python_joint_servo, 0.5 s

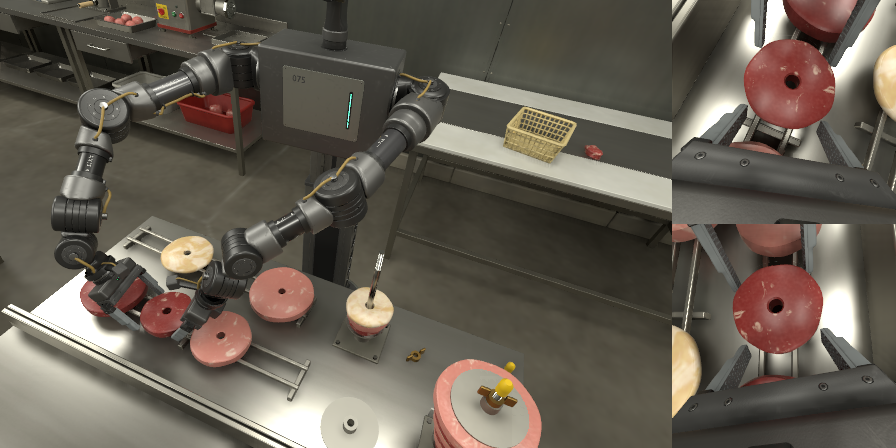R joints 85 30 -128 58 -30 44 -139, 621 -266 45, -6 55 -83, 99 10 0, 98. L joints 76 -14 -110 38 -39 19 -113, 610 -158 43, 6 -54 -84, -99 -10 0, 97. Torso joints 856. Base. Camera 1033 274 841, -73 -16 -66, -29 95 9
right.servo_j([1.492, 0.527, -2.237, 1.021, -0.527, 0.767, -2.429])
right.gripper.move(0.098)
left.servo_j([1.326, -0.238, -1.911, 0.670, -0.681, 0.327, -1.971])
left.gripper.move(0.097)
torso.move(0.856)
base.move(0.000, 0.000, 0.000)

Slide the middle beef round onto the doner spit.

right.servo_j([1.492, 0.513, -2.232, 1.032, -0.530, 0.748, -2.418])
right.gripper.move(0.094)
left.servo_j([1.322, -0.293, -1.942, 0.584, -0.680, 0.367, -1.973])
left.gripper.move(0.096)
